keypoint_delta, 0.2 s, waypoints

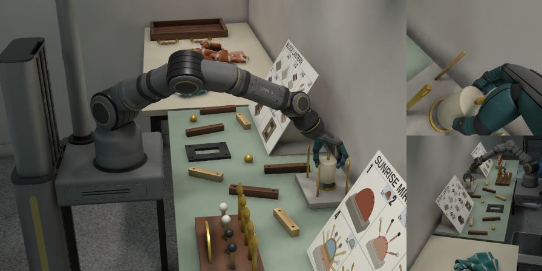R 323 742 1406, -1 100 1, 100 1 8, 41, tips 13 12 104, 18 65 105, 3 65 105. Base. Camera 836, -1 42 91, 100 3 0

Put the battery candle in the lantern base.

R503517501511500501482501499t501519497i499488498m500492499 B500500500
